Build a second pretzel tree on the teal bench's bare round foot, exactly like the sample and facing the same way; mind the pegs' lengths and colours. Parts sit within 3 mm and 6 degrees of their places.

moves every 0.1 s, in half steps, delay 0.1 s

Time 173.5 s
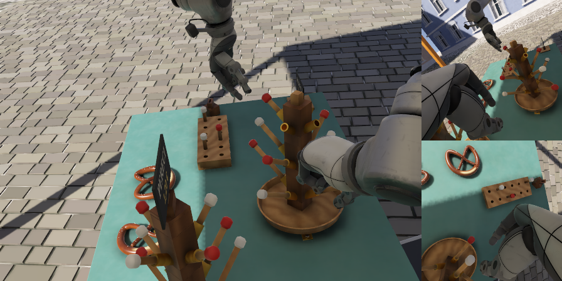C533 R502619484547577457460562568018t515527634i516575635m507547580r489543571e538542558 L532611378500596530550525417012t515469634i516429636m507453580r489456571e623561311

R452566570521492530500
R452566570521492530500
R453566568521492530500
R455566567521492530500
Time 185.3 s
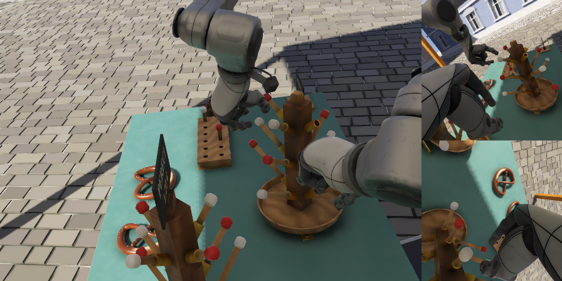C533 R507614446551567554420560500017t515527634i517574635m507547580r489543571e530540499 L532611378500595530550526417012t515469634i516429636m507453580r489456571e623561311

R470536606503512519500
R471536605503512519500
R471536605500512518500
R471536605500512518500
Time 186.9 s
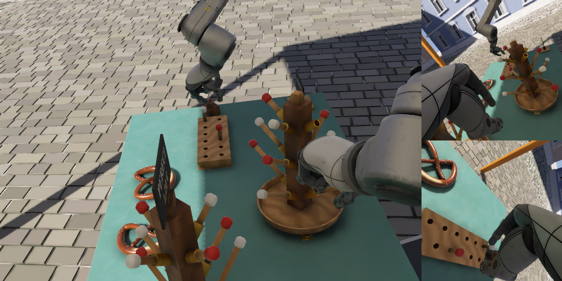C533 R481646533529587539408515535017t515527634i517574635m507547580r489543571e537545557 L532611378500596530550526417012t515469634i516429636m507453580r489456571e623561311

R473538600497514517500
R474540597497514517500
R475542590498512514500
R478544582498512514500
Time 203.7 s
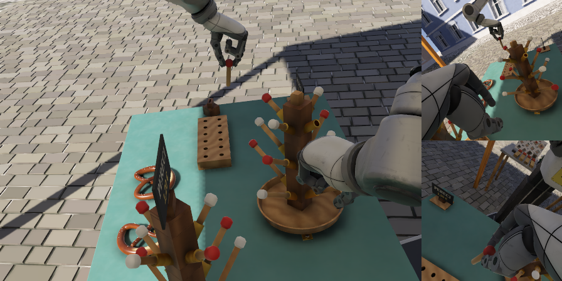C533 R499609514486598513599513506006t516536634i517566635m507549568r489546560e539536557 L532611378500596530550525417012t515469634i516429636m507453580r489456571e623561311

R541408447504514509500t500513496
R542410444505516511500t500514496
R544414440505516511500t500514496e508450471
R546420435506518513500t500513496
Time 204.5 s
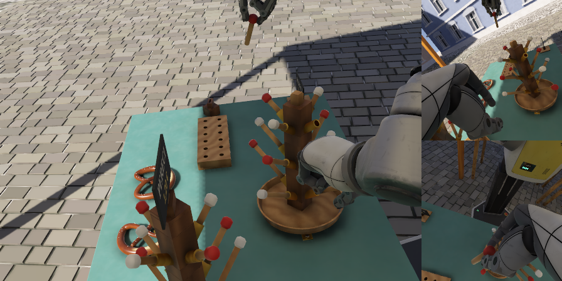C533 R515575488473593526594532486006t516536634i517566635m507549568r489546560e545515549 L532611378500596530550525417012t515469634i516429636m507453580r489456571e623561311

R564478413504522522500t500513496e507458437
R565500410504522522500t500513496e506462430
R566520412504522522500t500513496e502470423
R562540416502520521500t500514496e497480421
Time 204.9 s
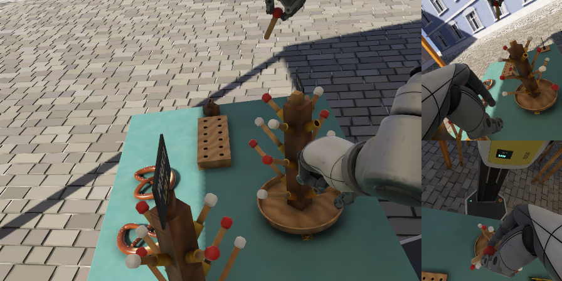C533 R528569471463586536584547473006t516536634i517566635m507549568r489546560e546506536 L532611378500596530550525417012t515469634i516429636m507453580r489456571e623561311

R557554421502518521500t500514496
R553564427501516520500t500513496
R552570430499514521500t500513496
R551572431499514521500t500513496
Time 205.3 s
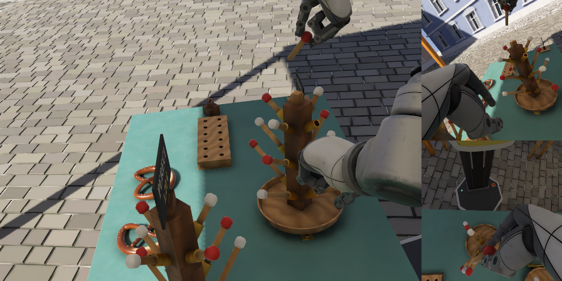C533 R539579454456578544571560464006t516536634i517566635m507549568r489546560e546502518 L532611378500596530550525417012t515469634i516429636m507453580r489456571e623561311

R550572433499514521500t500514496
R547576437499512521500t500514496
R541576442499512521500t500513496
R529578455498510519500t500513496
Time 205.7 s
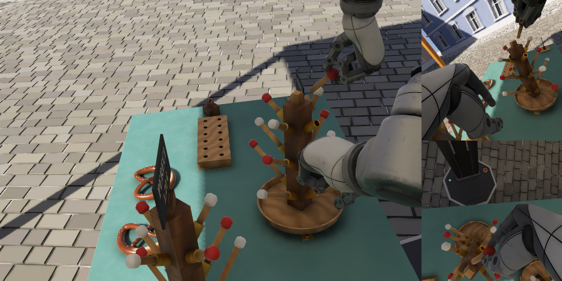C533 R549594439450570550557571459006t516536634i517566635m507549568r489546560e549502497 L532611378500596530550525417012t515469634i516429636m507453580r489456571e623561311

R518574469498508514500t500513496
R503556492498504510500t500513496
R493534508t500513496
R492514511t500513496
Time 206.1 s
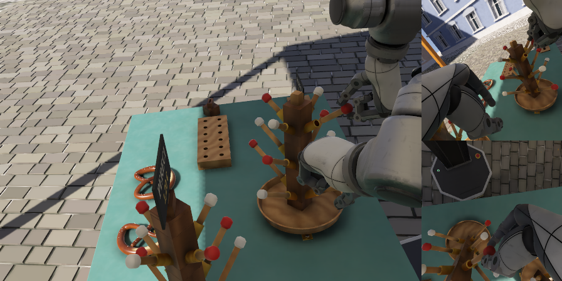C533 R552608432446564554546577456006t516536634i517566635m507549568r489546560e552506481 L532612378500596530550526417012t515469634i516429636m507453580r489456571e623561311

Rt500513496
R501498502t500513496
Rt500513496
R502498504t500513496
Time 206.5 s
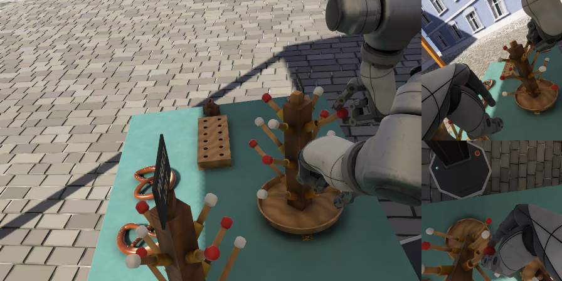C533 R551610433445564554546577455006t516536634i517566635m507549568r489546560e551506481 L532611378500596530550525417012t515469634i516429636m507453580r489456571e623561311

R501496506t500513496
R498494510t500513496
Rt500513496
Rt500513496
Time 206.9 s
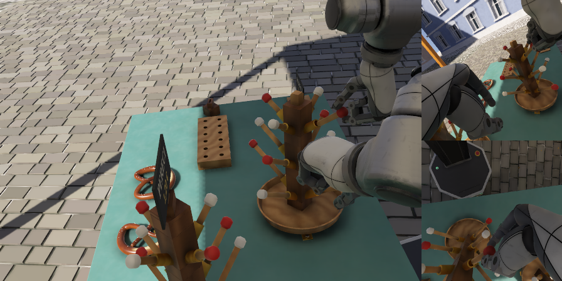C533 R551610434445564554546577455006t516536634i517566635m507549568r489546560e551506482 L532611378500596530550526417012t515469634i516429636m507453580r489456571e623561311

Rt500513496
Rt500513496
Rt500513496
Rt500513496
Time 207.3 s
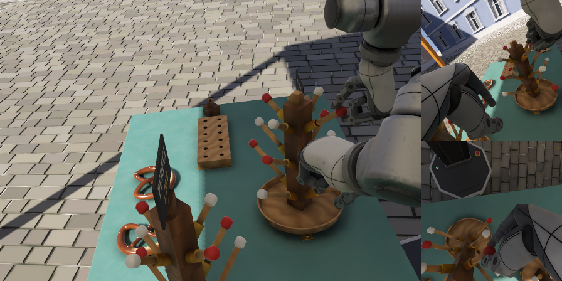C533 R551610434445564554546577455006t516536634i517566635m507549568r489546560e550506482 L532611378500596530550526417012t515469634i516429636m507453580r489456571e623561311

Rt500513496
R503498505t500513496
Rt500513496
Rt500513496
Rt500513496
Rt500513496
Rt500513496
Rt500513496
Rt500513496
R500502504t500513496
R496504506t500513496
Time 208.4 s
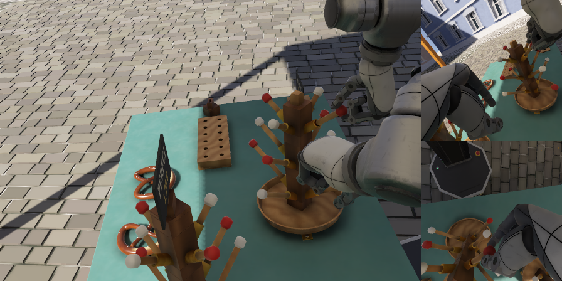C533 R551609434445564554546577455006t516536634i517566635m507549568r489546560e550506482 L532611378500596530550526417012t515469634i516429636m507453580r489456571e623561311

R495504509t500513496
R495504509t500513496
R497506508t500513496
R498504505t500513496
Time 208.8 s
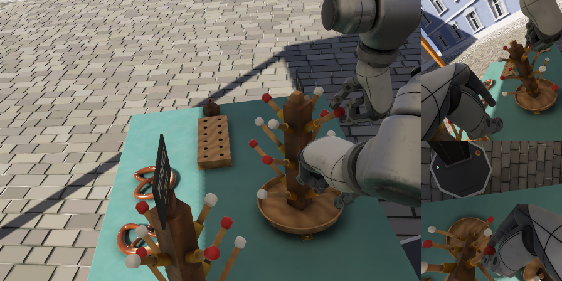C533 R550611435445564554546577455006t516536634i517566635m507549568r489546560e550506483 L532611378500596530550526417012t515469634i516429636m507453580r489456571e623561311

Rt500513496
Rt500513496
Rt499513496
Rt499513496
R497504508t499513496
R489512514t499513496
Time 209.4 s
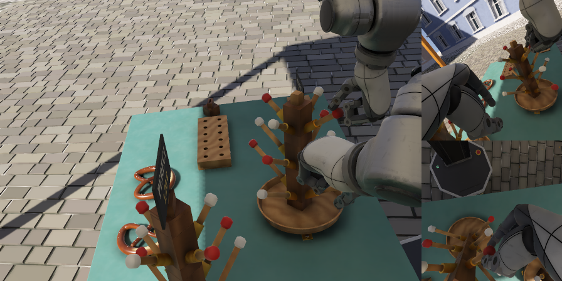C533 R549611436445564554546577455006t516536634i517566635m507549568r489546560e549507483 L532611378500596530550526417012t515469634i516429636m507453580r489456571e623561311

R486518518t499513496
R489518514502500504500t499514496
R494512510503500505500t500507498i501493498
Rt500499500i500499500
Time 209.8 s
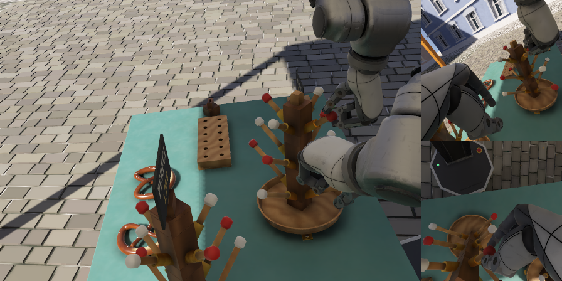C533 R547615438445564554546577456006t516536634i517566635m507549568r489546560e548508484 L532611378500596530550525417012t515469634i516429636m507453580r489456571e623561311

Ri500501500
Ri500501500
Rt500500499i500501500
Rt500499500i500501500
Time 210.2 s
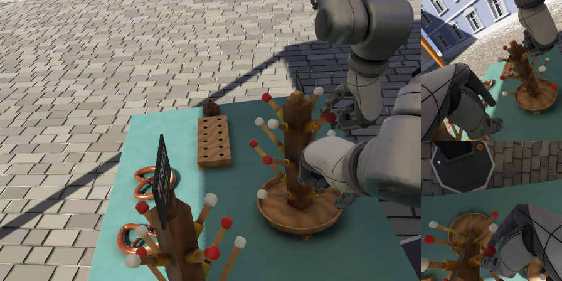C533 R546615438444562555544578456009t516533634i517568636m507549568r489546560e548508483 L532611378500596530550526417012t515469634i516429636m507453580r489456571e623561311

Rt499495500i499505500m500500501
Rt499493500i500507500m500500502r500498505
Ri500505500m499498507r500499506
Rm499500506r500499506
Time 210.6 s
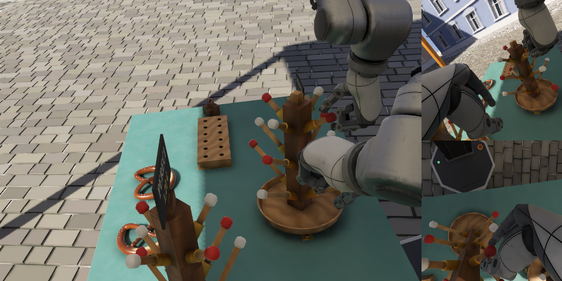C533 R546615439444562555544578456015t515529634i516572636m507549569r489546561e548508483 L532611378500596530550526417012t515469634i516429636m507453580r489456571e623561311

Rm499500507r500499506
Rm500500502
R507492496m500500502r500499503
R518482487m500500502
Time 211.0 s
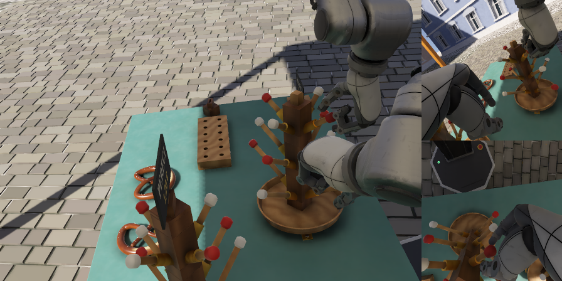C533 R546615439444562555544578456019t515526634i517575636m507548576r489544570e548508483 L532611378500596530550526417012t515469634i516429636m507453580r489456571e623561311

R527462487502498499500t500497500i500503500r500500501
R527442496504494494500t499493500i500507500m500500502
R512434525505490487500t499491500i500510500m500500502
R485442565506486481500t498489500i499511500e480486586
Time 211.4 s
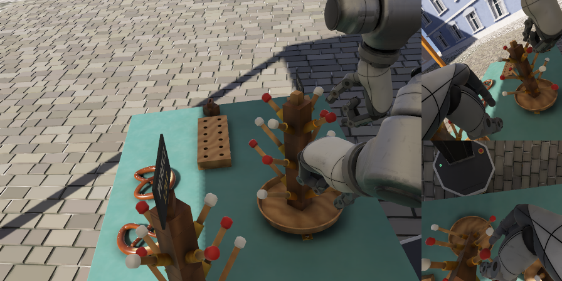C533 R551608436444563554547578458023t514523634i517578636m507548578r489544571e551505483 L532612378500595530550526417012t515469634i516429636m507453580r489456571e623561311

R463456596509484478500i500508500m500499502e470498608
R452466606509484478500e469510613
R450472607509484478500e473516613
R449476605509484478500t500499500e479518608
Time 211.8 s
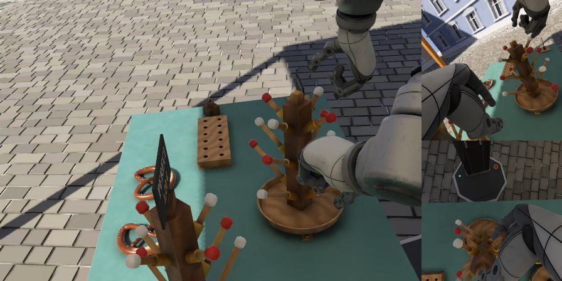C533 R545599452447568551562572468039t512513634i516589636m507547580r489544571e546503504 L532611379500596530550526417012t515469634i516429636m507453580r489456571e623561311

R450478607509484478500e488518604
R450480607508484480500
R448484608508482480500
R446492609508482480500
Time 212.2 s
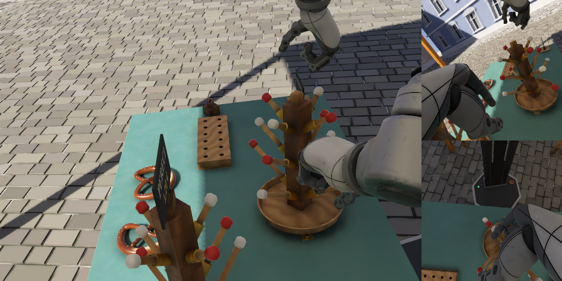C533 R535594473452574548575562479040t512512634i517590636m507547581r489544571e544506527 L532611378500595530550526417012t515469634i516429636m507453580r489456571e623561311

R446502609508482480500
R450510607506482481500
R450516607506480481500
R450524607507480483500e506528553
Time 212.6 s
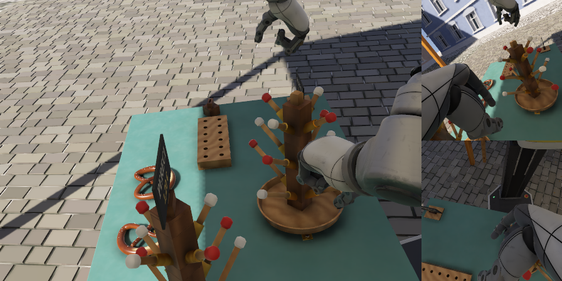C533 R524594494457579544586551492040t512512634i517590636m507547581r489544571e545512545 L532611378500596530550526417012t515469634i516429636m507453580r489456571e623561311

R451530604507480483500e503528543
R451536600507480483500e501532538
R453544599505482484500e499534534
R454550596504482485500
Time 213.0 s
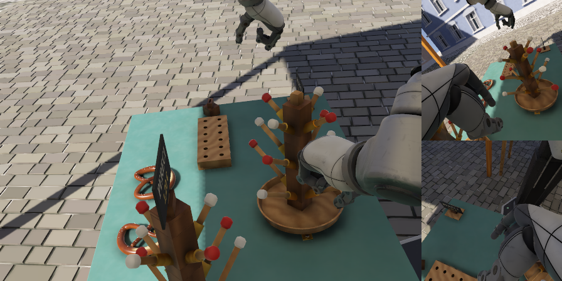C533 R515599512461582541591541505040t512512634i517590636m507547581r489544571e547518557 L532611378500596530550526417012t515469634i516429636m507453580r489456571e623561311

R455554595504482485500
R457560594504480485500
R459564589505480487500
R460568586503482488500
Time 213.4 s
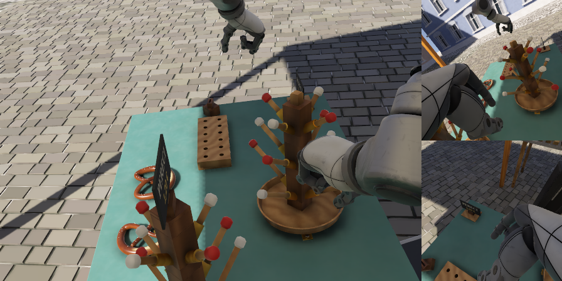C533 R504611534467586538594528519040t512512634i517590636m507547581r489544571e547526563 L532611378500596529550525417012t515469634i516429636m507453580r489456571e623561311

R460570586503482488500
R462574586504482489500e481544498
R463574583504482489500
R462574581502482490500e481562503
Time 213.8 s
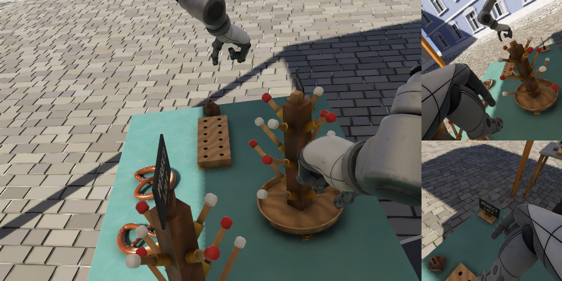C533 R496626551471589535593518532040t512512634i517590636m507547581r489544571e545534565 L532611379500596529550525417012t515469634i516429636m507453580r489456571e623561311

R462574581501482488500e484568503
R464576582501482488500
R464576580502482490500
R464574578500482491500
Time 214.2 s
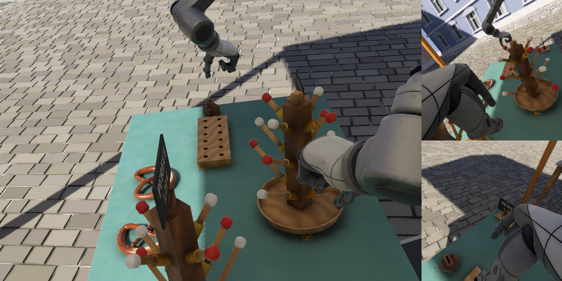C533 R488642567475592532590509543040t512512634i517590636m507547581r489544571e541547565 L532611379500596529550525417012t515469634i516429636m507453580r489456571e623561311

R465574575500482491500
R468576571501482493500
R472578565502484495500
R477576553502486495500
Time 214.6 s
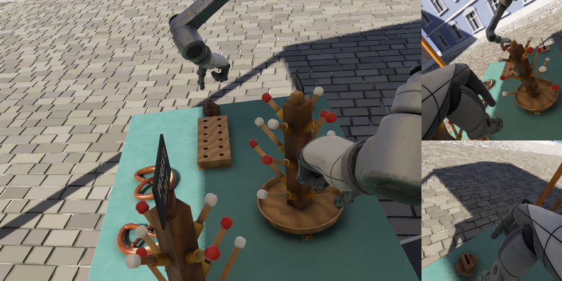C533 R480658582479594528585503553040t512512634i517590636m507547581r489544571e538561563 L532611379500596529550525417012t515469634i516429636m507453580r489456571e623561311

R484566537501490497500
R494550519
R502530508503498501500
hold
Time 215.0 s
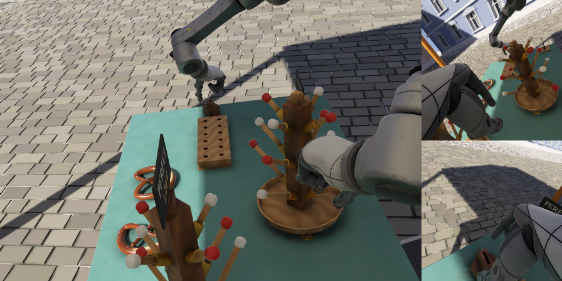C533 R476671591481594527581500558040t512512634i517590636m507547581r489544571e536576558 L531611379500596529550525417012t515469634i516429636m507453580r489456571e623561311

hold
hold
hold
hold
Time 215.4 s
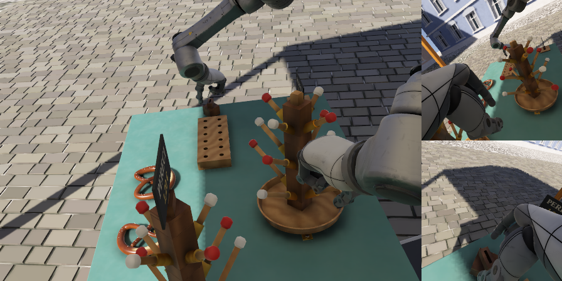C533 R477673591480594528581500559040t512512634i517590636m507547581r489544571e536578558 L532611379500596529550525417012t515469634i516429636m507453580r489456571e623561311

hold
R503496496
hold
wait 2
R504514500
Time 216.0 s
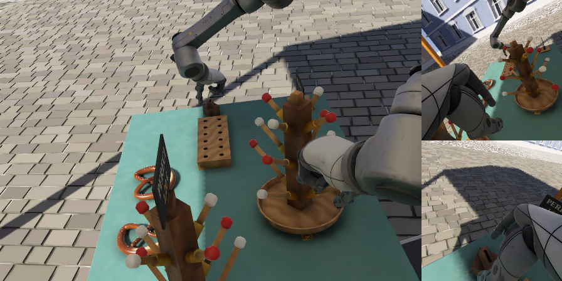C533 R477673590480594528581500559040t512512634i517590636m507547581r489544571e536578558 L532611379500596529550525417012t515469634i516429636m507453580r489456571e623561311

R504530500
R504538500
R504538500
R504534500
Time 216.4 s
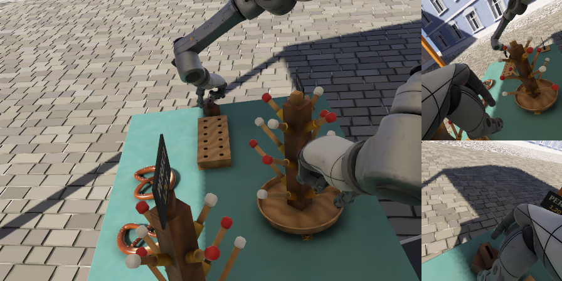C533 R477678591480594528581499559040t512512634i517590636m507547581r489544571e536583556 L532611379500596529550525417012t515469634i516429636m507453580r489456571e623561311

R504530500
R504516500
hold
hold
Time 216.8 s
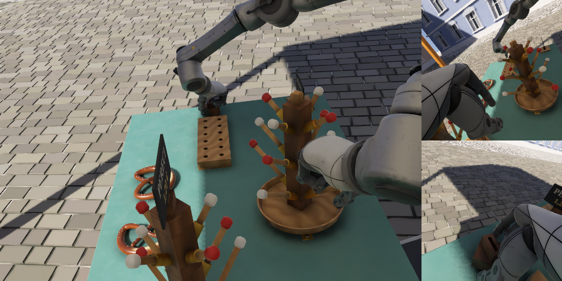C533 R477685591480594528581499558040t512512634i517590636m507547581r489544571e537590553 L532611379500596529550525417012t515469634i516429636m507453580r489456571e623561311

R502498499i500499500
Rt501503500i500496500
hold
R504496500i500496500
